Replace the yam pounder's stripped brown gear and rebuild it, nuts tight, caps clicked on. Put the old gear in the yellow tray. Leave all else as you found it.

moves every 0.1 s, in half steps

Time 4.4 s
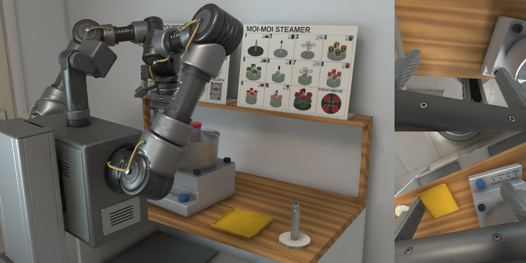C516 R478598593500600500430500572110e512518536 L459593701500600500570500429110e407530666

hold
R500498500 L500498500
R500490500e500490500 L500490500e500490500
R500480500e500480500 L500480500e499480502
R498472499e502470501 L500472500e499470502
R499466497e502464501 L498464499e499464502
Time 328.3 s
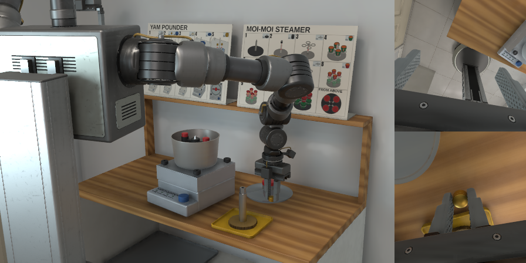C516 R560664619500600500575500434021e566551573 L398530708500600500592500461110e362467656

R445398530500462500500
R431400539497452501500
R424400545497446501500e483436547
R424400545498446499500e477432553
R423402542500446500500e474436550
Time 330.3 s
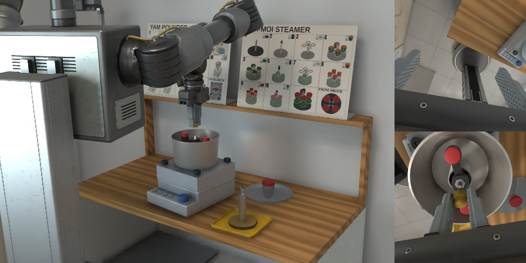C516 R497608655500600500567500575021e535515613 L398530708500600500592500461110e362467656

R500518500
R500530500
R500536500
R500532500
R498522499
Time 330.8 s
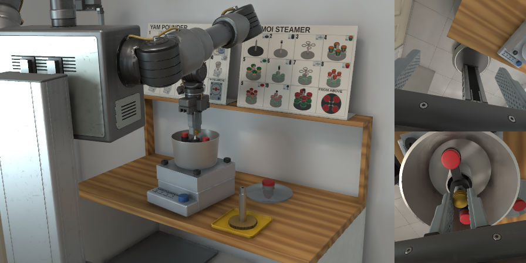C516 R497615655500600500567500575021e535520615 L398530708500600500592500461110e362467656

R498516499
R500514500
R500514500
R500512500
hold
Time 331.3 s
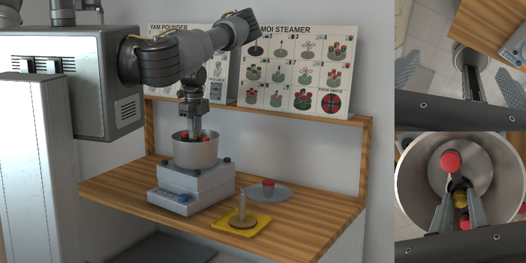C516 R497618655500600500567500575021e535522615 L398530708500600500592500461110e362467656

hold
R502510501
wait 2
R502506501
R502502501
R502498501
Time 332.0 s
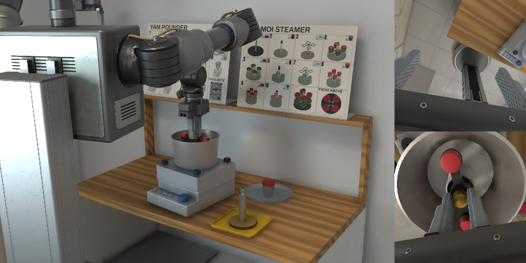C516 R496618654500600500567500575021e535522615 L398530708500600500592500461110e362467656

R502494501
hold
hold
R500500500
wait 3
R500500500500500500522
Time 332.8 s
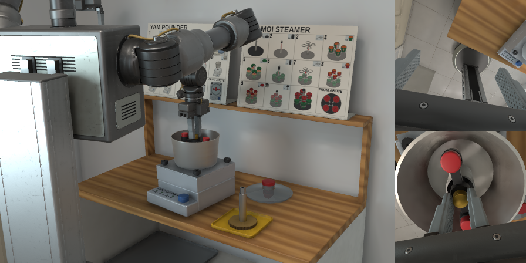C516 R496618654500600500567500575021e535522615 L398530708500600500592500461110e362467656

hold
hold
hold
hold
hold
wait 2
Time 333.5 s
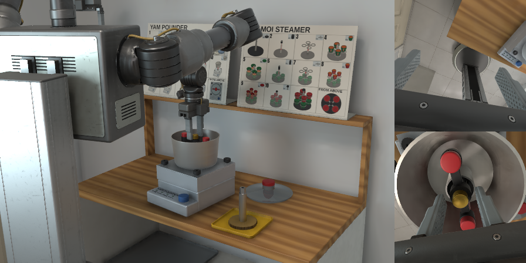C516 R496618654500600500567500575043e535522615 L398530708500600500592500461110e362467656

R500482500
R502462501502502501532
R508442501505518504500
R521434502506538507500
R558450501512554509500
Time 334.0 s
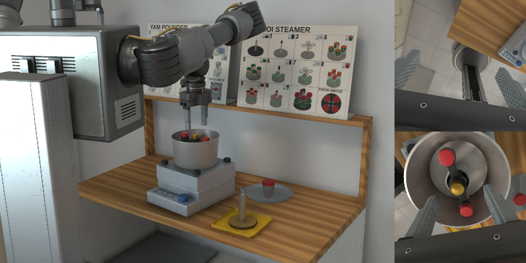C516 R498607655498600503576500565073e539516611 L398530708500600500592500461110e362467656

R596476502515568510500
R623500504518576509500
R634516504519578506500
R628542504521582502500e555540432
R614566505522586498500e539550451
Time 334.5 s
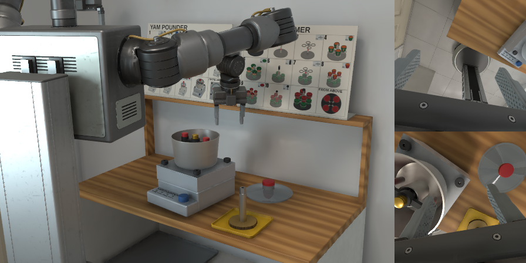C516 R530609656500598522600500499075e558522590 L399530708500600500592500461110e362467656

R595592505522582494500
R580610504521580491500
R575618502520578488500
R572616498519574486500
R566612496515570484500
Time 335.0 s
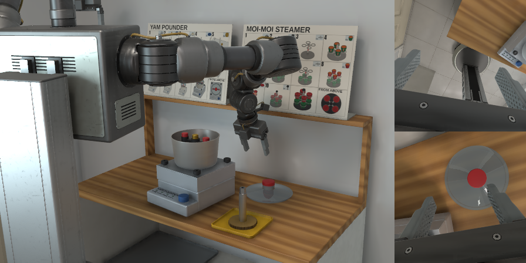C516 R551634657525592530576500435075e559543589 L398530708500600500592500461110e362467656

R555594496510562485500
R538568498507544488500e466552536
R520540499506526491500
R508518501502512494500
hold
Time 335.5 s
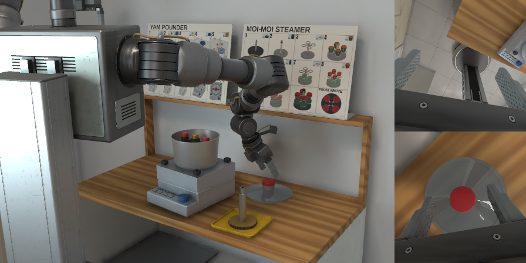C516 R563653656546587521542500409075e553556596 L398530708500600500592500461110e362467656

R499500502500500500500
hold
R497502501
R497510501
R500522500
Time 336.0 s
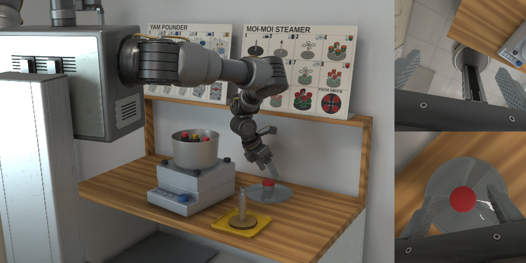C516 R563654656545587521542500409075e552556596 L398530708500600500592500461110e362467656

R500538500
R500548500
R500540500
R500526500500500500460
R500512500502500501460
